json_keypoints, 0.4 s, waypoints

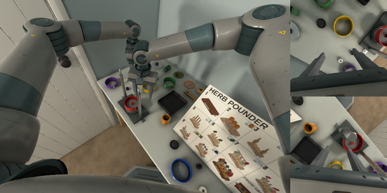R 522 78 118, 1 0 -100, 13 99 1, 68. L 723 161 114, 0 0 -100, -100 5 0, 106. Base. Head 8 52. Camera 131 12 623, 61 9 -79, 14 -99 0
{"right": {"points": [521.1, 77.2, 238.1, 516.3, 34.3, 117.9, 527.5, 121.4, 118.4]}, "left": {"points": [722.4, 161.4, 234.1, 659.9, 164.2, 114.0, 785.4, 157.7, 114.3]}, "base": [0.0, 0.0, 0.000], "head": [0.141, 0.908]}

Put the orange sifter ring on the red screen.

{"right": {"points": [551.4, -34.2, 240.2, 535.1, -97.7, 120.3, 568.2, 28.7, 120.0]}, "left": {"points": [701.3, 109.7, 221.2, 638.5, 113.2, 101.2, 764.0, 106.9, 101.2]}}
